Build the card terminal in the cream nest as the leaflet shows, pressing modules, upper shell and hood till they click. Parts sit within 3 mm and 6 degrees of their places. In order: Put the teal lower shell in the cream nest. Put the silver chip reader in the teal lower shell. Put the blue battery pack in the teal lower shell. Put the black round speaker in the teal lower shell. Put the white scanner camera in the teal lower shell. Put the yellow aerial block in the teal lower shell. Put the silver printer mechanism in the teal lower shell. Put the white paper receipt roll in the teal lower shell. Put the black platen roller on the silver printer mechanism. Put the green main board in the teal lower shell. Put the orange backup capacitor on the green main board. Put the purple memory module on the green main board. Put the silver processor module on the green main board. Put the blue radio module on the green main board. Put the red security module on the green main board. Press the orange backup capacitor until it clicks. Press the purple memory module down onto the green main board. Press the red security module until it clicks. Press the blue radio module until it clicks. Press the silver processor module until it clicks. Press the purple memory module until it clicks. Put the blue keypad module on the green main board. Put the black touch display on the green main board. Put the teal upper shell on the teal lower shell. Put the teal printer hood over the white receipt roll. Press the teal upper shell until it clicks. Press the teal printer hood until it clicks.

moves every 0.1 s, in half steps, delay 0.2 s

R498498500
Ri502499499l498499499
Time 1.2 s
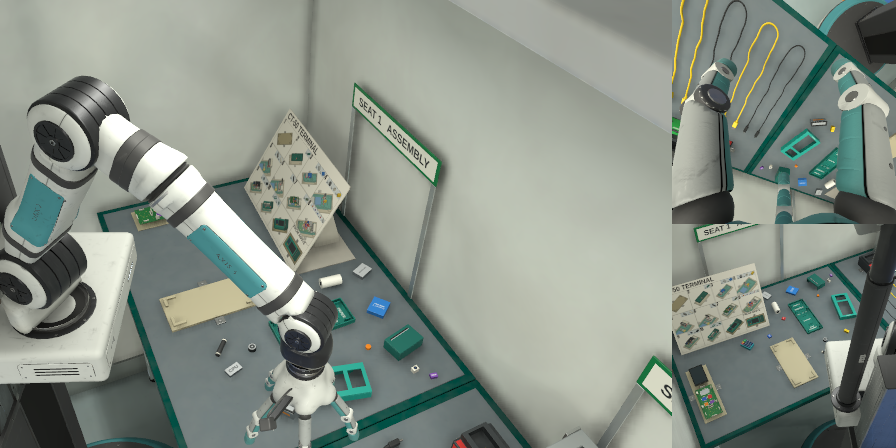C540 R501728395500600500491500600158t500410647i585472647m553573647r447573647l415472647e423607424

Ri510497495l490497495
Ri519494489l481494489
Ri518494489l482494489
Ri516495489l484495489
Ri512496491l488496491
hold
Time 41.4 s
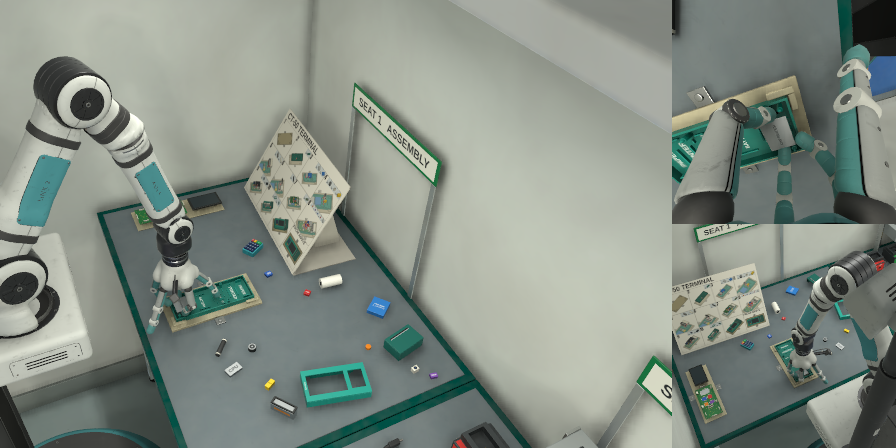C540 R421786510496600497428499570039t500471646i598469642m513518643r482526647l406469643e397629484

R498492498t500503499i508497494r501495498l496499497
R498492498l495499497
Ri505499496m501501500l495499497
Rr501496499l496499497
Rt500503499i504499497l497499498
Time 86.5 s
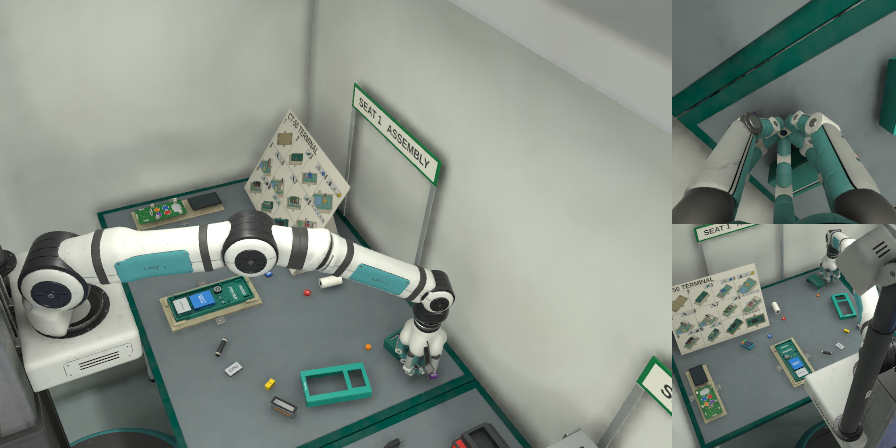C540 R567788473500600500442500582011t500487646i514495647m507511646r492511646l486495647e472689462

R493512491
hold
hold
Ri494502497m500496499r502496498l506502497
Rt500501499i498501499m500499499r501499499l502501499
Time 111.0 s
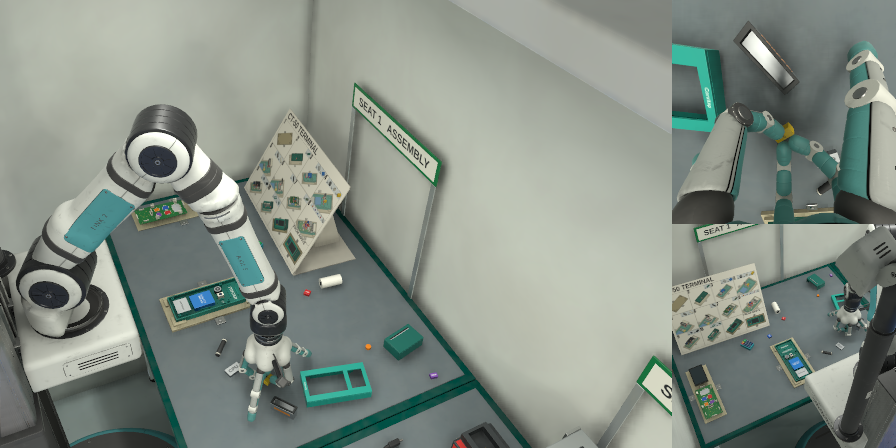C540 R482789460500600500416500554011t500487633i600467639m508511632r492511632l395466636e439634456

R489514519
R493510507
hold
R498500498m501498499r499498499
hold
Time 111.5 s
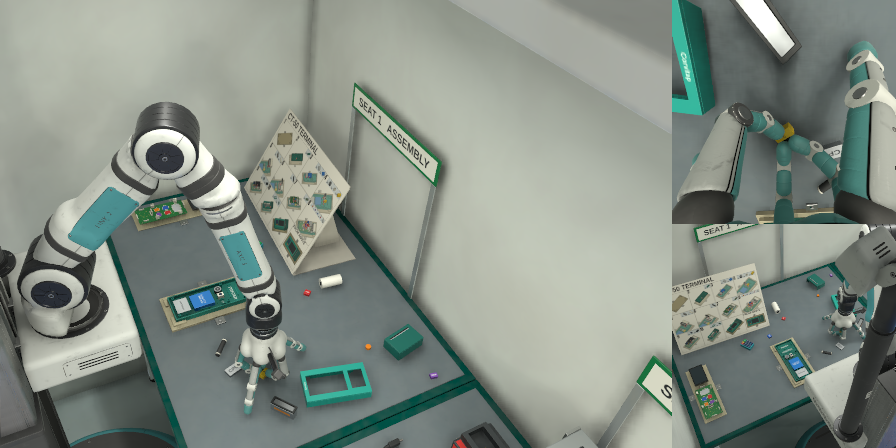C540 R479791466500600500415500553011t500487633i600467639m508511632r492511632l395466636e440635460

hold
Rt500501499m500499500r500499500
Rt500500499m499500500r501500500
Rt500499500m500501500r500501500
hold
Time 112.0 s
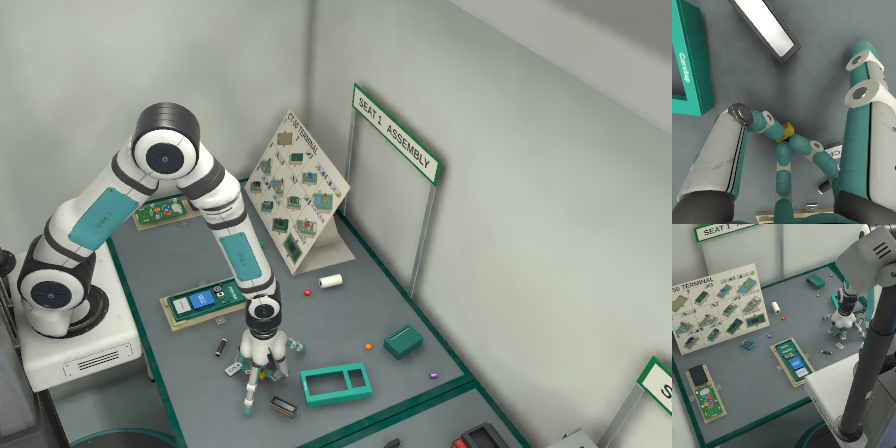C540 R479792466500600500415500553011t500486633i600467639m508511633r492511633l395466636e440635460

Rt500497501i503499498m502502500r498502500l498499499
Rt500496500i508498494m502503500r498503500l495499496
Ri510497493m502503500r498503500l494498495
Ri509497493l495498495
Ri506498495l497499497
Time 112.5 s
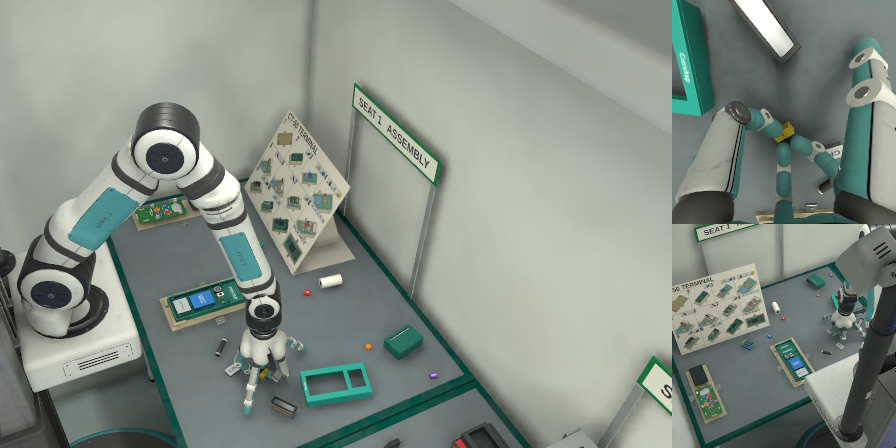C540 R479792466500600500415500553017t500483633i605466636m510513632r490513632l392465634e440635460

Rl497499497
hold
R500498500i501500499
R500490500
R498480498500504500500l497499497
R498472498500518500500
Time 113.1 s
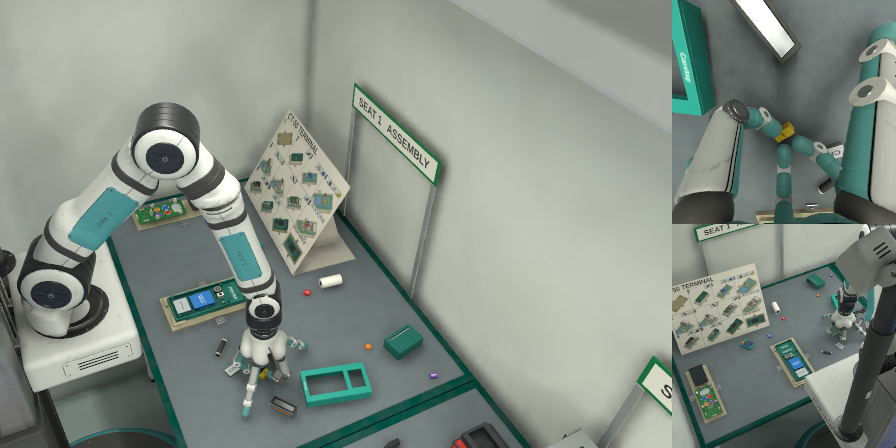C540 R479791466500600500415500553020t500482632i612464630m511515632r489515632l389464631e440635460

R498470498500540500500i502499498
R498474500500560500500
R498484500500572500500
R500492498500576500500
R500496498500576500500
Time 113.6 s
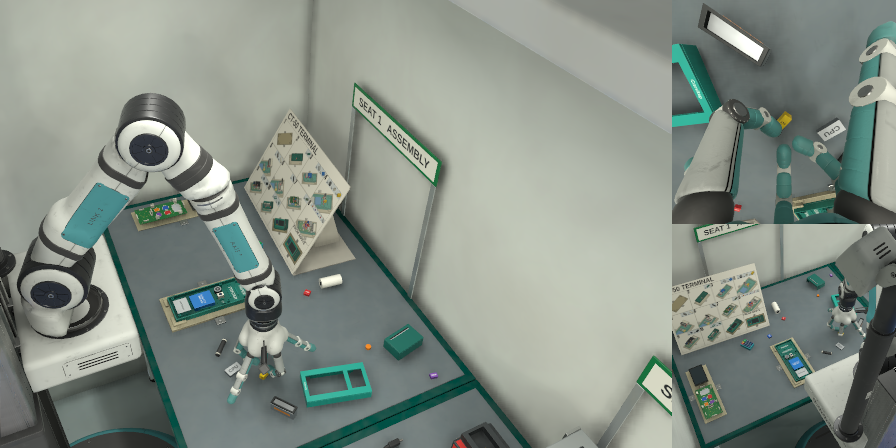C540 R479785466500600500439500579020t500482632i613464629m511515632r489515632l389464631e435631459

R500498498500576500500
R498498498500578500500
R498498498500578500500
R500498498500578500500
R500498498500576500500
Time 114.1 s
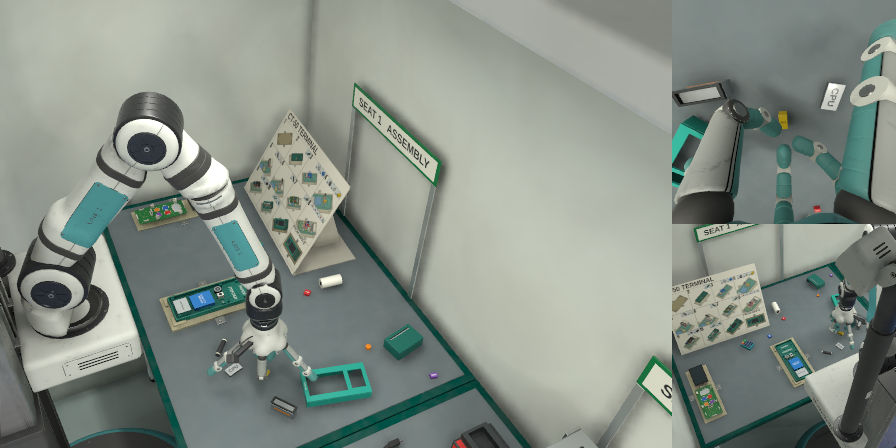C540 R479784465500600500508500600020t500482632i613463629m511515632r489515632l389464631e434630459

R498498498500576500500
R498498498500578500500
R500498498500578500500
R500498498502576500500
R498498498502576500500
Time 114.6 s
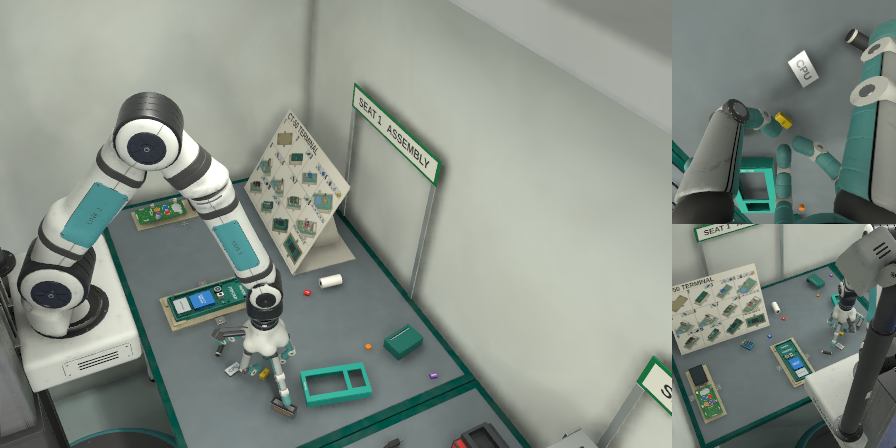C540 R479784465500600499573500568020t500482632i613463629m511515632r489515632l389464631e434630459

R498498498500578500500
R498498500500578500500
R500498500500576500500
R500500498500574500500
R498504498500568500500
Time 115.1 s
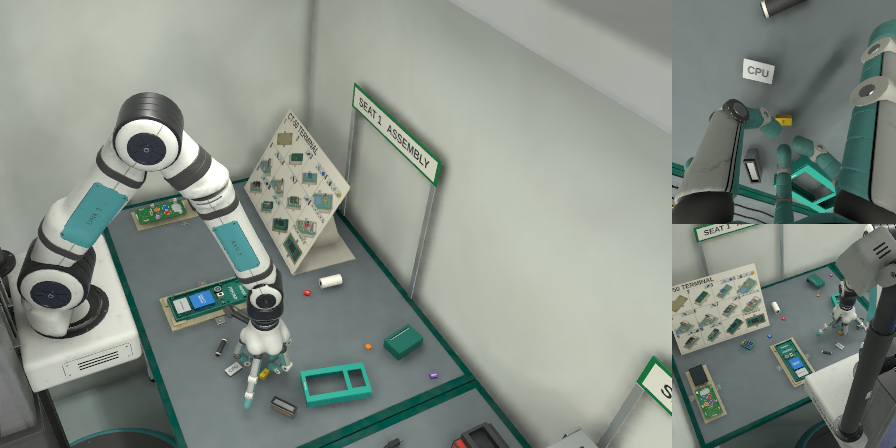C540 R479784465500600500600500501020t500482632i613463629m511515632r489515632l389464631e434630459

R498506498500558500500
R498510498500542500500
R500514498500526500500
R500510498500512498500
R498504500500504498500
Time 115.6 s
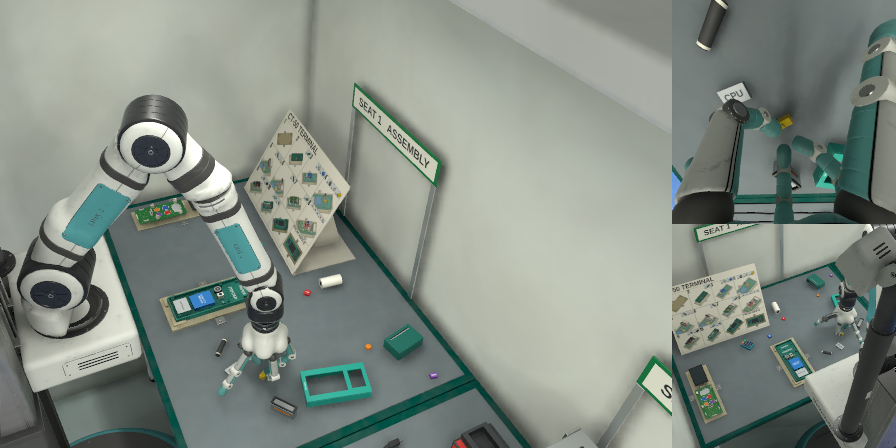C540 R479786465499600500587501450020t500482632i613463629m511515632r489515632l389464631e436631459

hold
hold
R500498498
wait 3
R498498498
hold
hold
R498512498
